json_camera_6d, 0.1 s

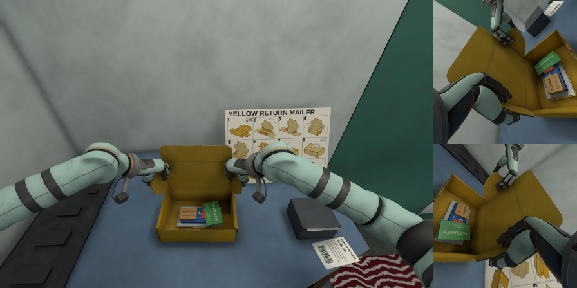R 53 108 617, 0 59 81, -82 -46 33, 27, tips 11 7 105, 18 45 106, 4 49 106. L -171 108 617, 0 58 82, -82 46 -33, 27, tips 11 -9 104, 18 -48 106, 4 -50 105. Base. Head 0 35. Camera 1450, 0 -78 -63
{"right": {"position": [0.053, 0.108, 0.617], "rotation": [-0.571, 0.665, -0.481, -0.821, -0.463, 0.333], "gripper": 0.027, "thumb": [0.011, 0.007, 0.105], "index": [0.018, 0.045, 0.106], "middle": [0.004, 0.049, 0.106]}, "left": {"position": [-0.171, 0.108, 0.617], "rotation": [0.566, 0.674, -0.476, -0.825, 0.461, -0.328], "gripper": 0.027, "thumb": [0.011, -0.009, 0.104], "index": [0.018, -0.048, 0.106], "middle": [0.004, -0.050, 0.105]}, "base": [0.000, 0.000, 0.000], "head": [0.002, 0.612]}

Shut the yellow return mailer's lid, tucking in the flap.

{"right": {"position": [0.048, 0.110, 0.614], "rotation": [-0.570, 0.666, -0.481, -0.821, -0.462, 0.334], "gripper": 0.021, "thumb": [0.013, 0.008, 0.105], "index": [0.018, 0.041, 0.106], "middle": [0.004, 0.043, 0.106]}, "left": {"position": [-0.167, 0.111, 0.614], "rotation": [0.573, 0.669, -0.473, -0.820, 0.466, -0.334], "gripper": 0.021, "thumb": [0.013, -0.010, 0.104], "index": [0.018, -0.042, 0.106], "middle": [0.004, -0.045, 0.105]}, "base": [0.000, 0.000, 0.001], "head": [0.001, 0.612]}
